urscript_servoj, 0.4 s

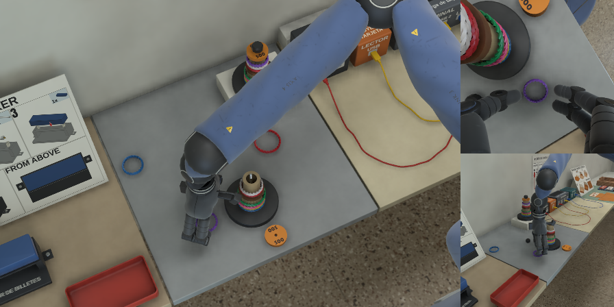R joints 116 2 -118 104 -58 19 66, 655 161 33, 0 1 -100, -57 82 1, 55, tips 0 -39 164, 15 39 166, -15 39 166. Torso joints 600. Base. Camera 46 493 1584, 40 -27 -88, -61 -79 -3
servoj([2.0260, 0.0396, -2.0517, 1.8221, -1.0098, 0.3240, 1.1558])
rq_move(162)
set_thumb([0.000, -0.039, 0.164])
set_index([0.015, 0.039, 0.166])
set_middle([-0.015, 0.039, 0.166])
set_torso([0.600])
set_base([0.000, 0.000, 0.0000])

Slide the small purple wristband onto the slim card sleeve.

servoj([2.0051, 0.0384, -2.0623, 1.8177, -1.0044, 0.3029, 1.1514])
set_thumb([0.000, -0.040, 0.165])
set_index([0.015, 0.038, 0.166])
set_middle([-0.015, 0.038, 0.165])
set_base([0.000, 0.000, -0.0003])
